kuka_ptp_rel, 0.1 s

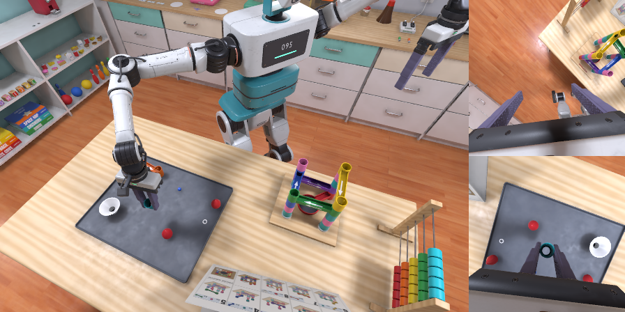R joints 71 103 -86 89 -89 71 30, 299 -656 131, 7 -7 -100, -69 -73 1, 32. L joints 137 32 -122 74 -52 99 -147, 496 245 439, 0 0 -100, 0 -100 0, 128. Torso joints 341. Base. Camera 796 -585 899, -54 30 -78, 50 87 -2

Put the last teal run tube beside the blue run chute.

R: PTP_REL {A1 -0.24, A2 -0.72, A3 1.40, A4 2.85, A5 0.28, A6 2.37, A7 1.93}
R: GRIP(1.2)
L: PTP_REL {A1 0.06, A2 0.05, A3 0.01, A4 0.10, A5 0.00, A6 0.00, A7 0.05}
